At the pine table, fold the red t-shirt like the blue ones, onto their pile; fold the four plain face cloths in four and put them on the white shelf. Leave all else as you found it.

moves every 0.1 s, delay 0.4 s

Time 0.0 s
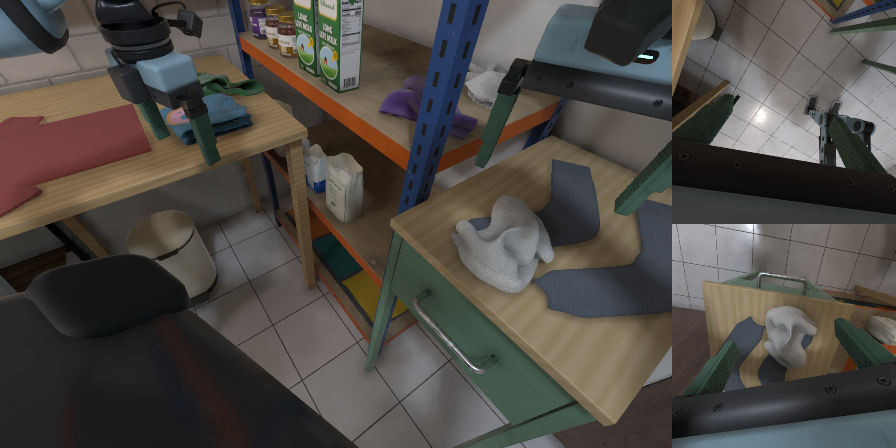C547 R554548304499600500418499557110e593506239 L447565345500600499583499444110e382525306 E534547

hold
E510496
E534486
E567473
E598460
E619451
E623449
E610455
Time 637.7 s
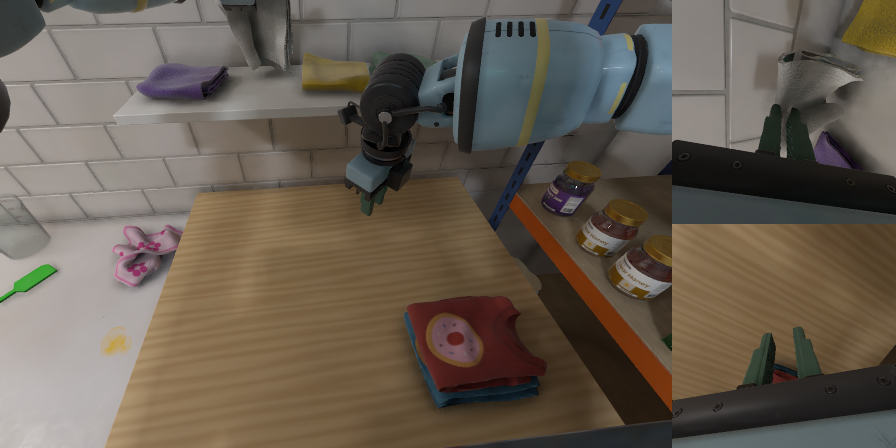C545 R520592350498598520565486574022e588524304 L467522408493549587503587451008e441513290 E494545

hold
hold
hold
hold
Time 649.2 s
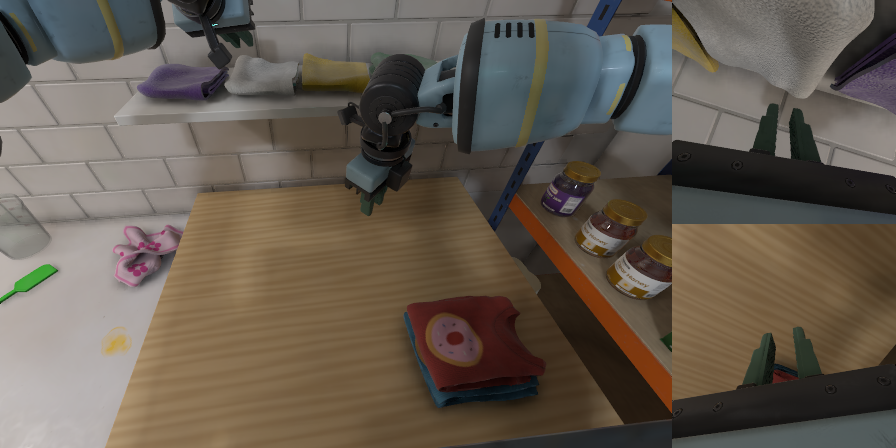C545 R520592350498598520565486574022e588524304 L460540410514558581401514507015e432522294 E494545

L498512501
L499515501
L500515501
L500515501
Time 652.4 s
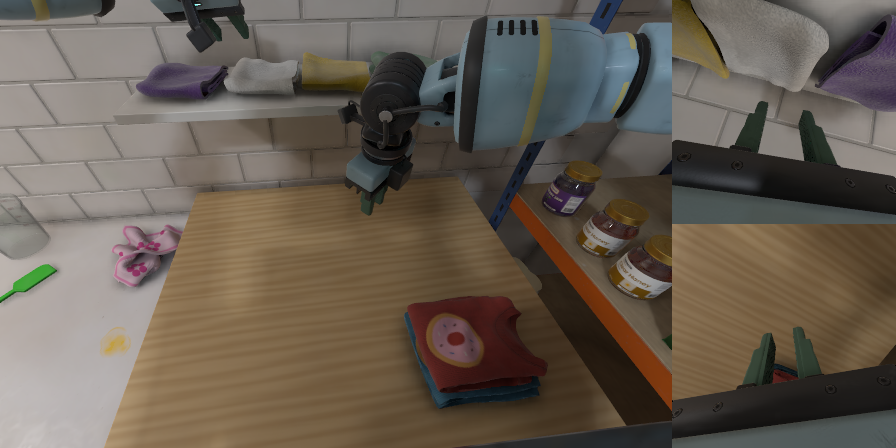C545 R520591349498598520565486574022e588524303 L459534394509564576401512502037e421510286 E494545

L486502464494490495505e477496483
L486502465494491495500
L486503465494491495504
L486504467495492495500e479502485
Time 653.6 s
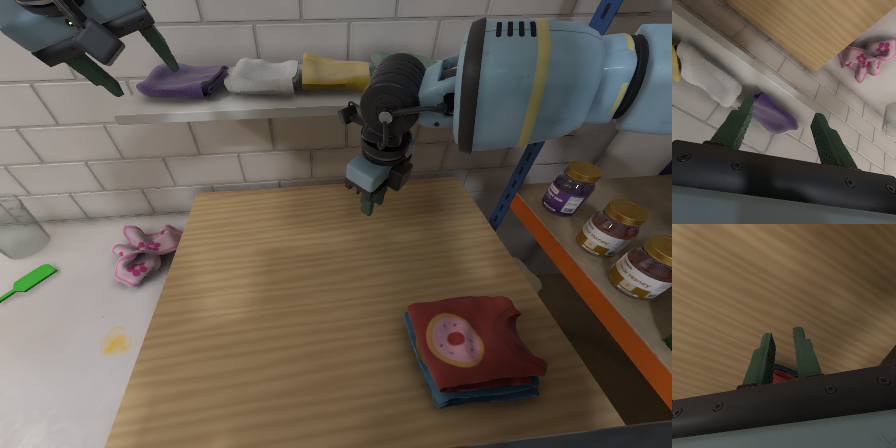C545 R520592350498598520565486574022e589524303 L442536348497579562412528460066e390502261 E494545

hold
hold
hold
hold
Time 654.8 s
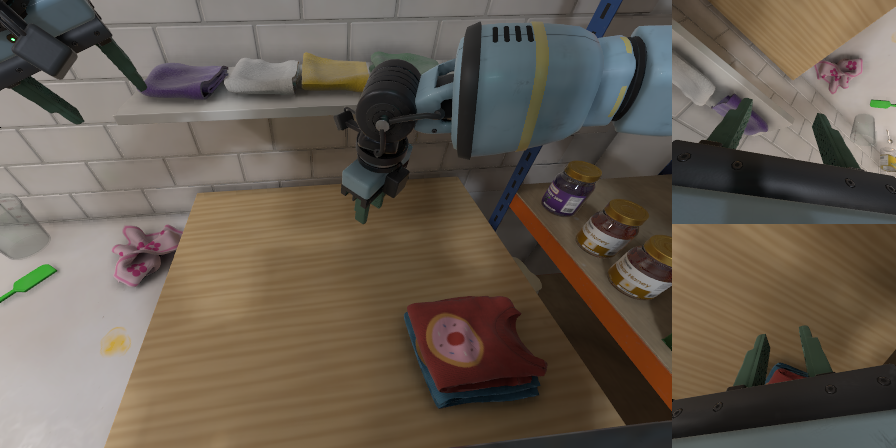C545 R518593346498598520565486574035e588524304 L436539337495582556418529450070e382506255 E494545

R487508477499500500507e490496501
R487508477
R487507479500500500507
R489508480
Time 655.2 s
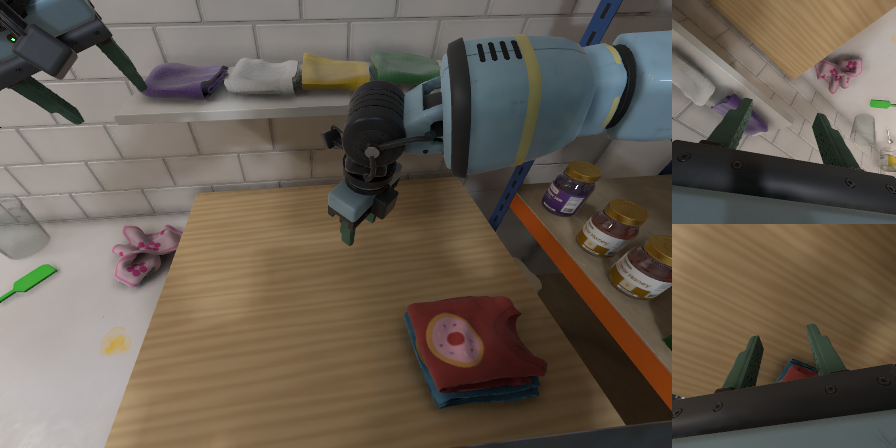C545 R513596337498598520565486574051e586523304 L436539337495582556418529450070e382506255 E494545

R490507482500500500505
R491506484
R492505486
R495503492
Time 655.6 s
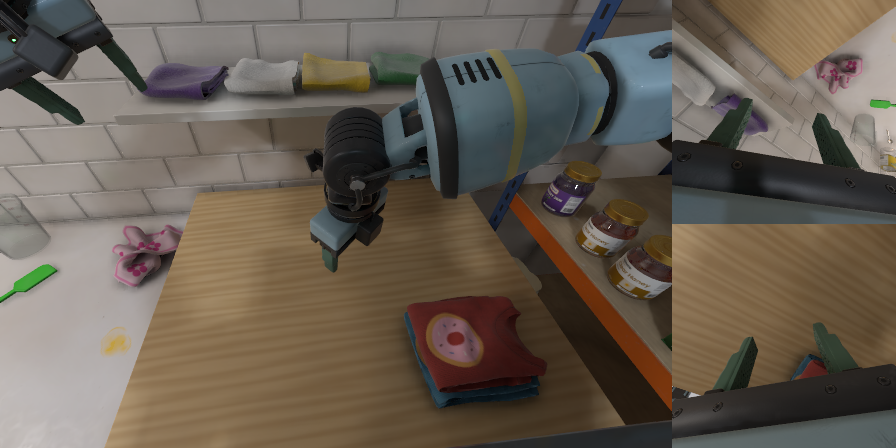C545 R507599328498598520565486574065e581522305 L436539338495582556418529450070e382506256 E494545

hold
R500500500
hold
hold
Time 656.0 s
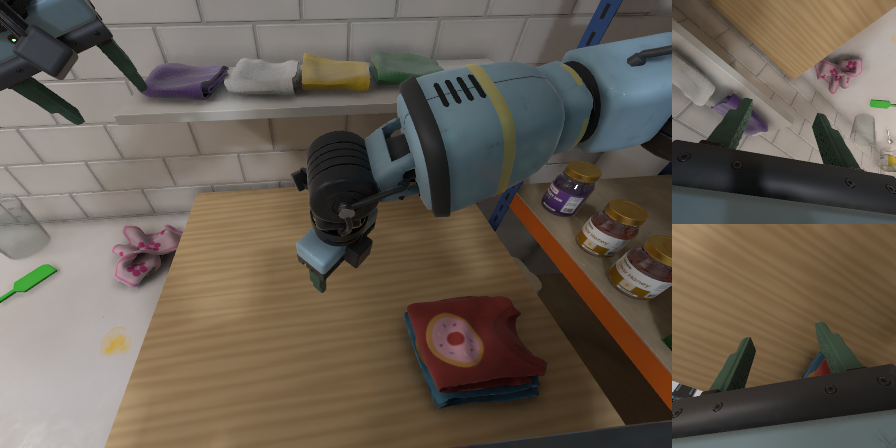C545 R503602321498598520565486574070e578523306 L436539338495582556418529450070e382506256 E494545

hold
hold
hold
hold
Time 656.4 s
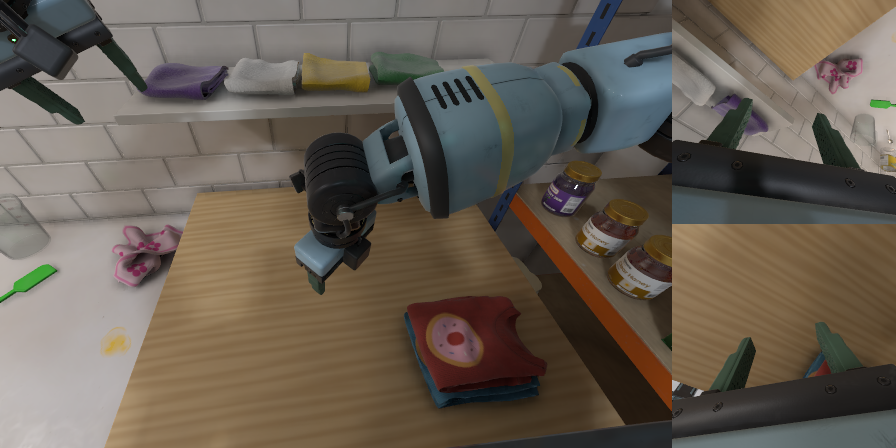C545 R503602321498598520565487574070e577523306 L436539338495582556418529450070e382506255 E494545

hold
hold
hold
hold
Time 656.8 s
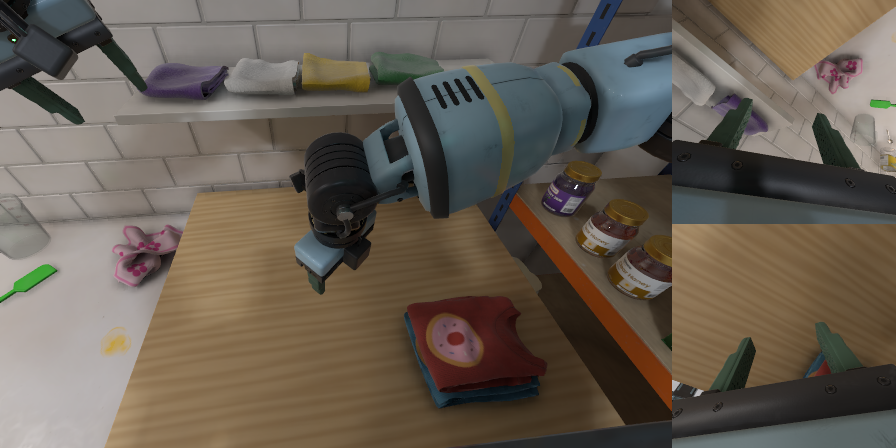C545 R503602321498598520565487574070e577523306 L436539338495582556418529450070e382506256 E494545

done
